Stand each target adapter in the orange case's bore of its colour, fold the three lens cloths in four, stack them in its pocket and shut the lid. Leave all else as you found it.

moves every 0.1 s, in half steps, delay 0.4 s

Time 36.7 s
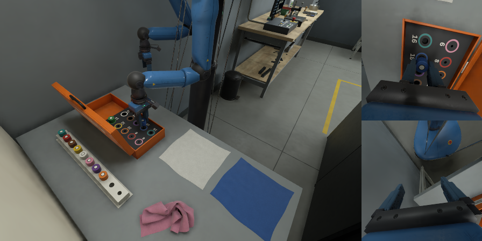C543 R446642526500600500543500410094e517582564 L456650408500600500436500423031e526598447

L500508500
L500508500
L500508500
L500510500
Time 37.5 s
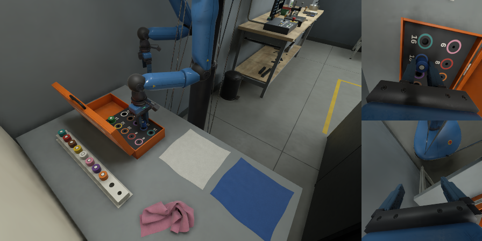C543 R446642526500600500543500410094e517582564 L456654408500600500436500423031e526598447

L500508500
L500506500
L500502500
hold
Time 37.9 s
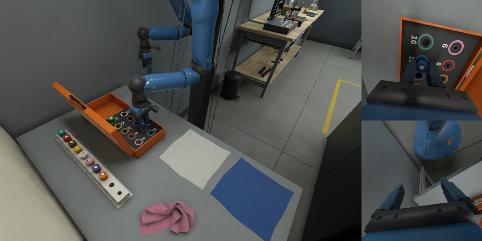C543 R446642526500600500543500410094e517582564 L456656408500600500436500423031e526598447

hold
L500500500500500500514
hold
hold
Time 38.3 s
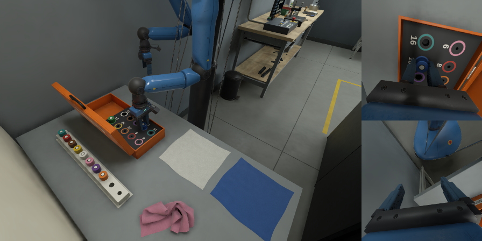C543 R446642526500600500543500410094e517582564 L456657408500600500436500423031e526598447

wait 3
L500494500
L500486500
L502472496
L505456492
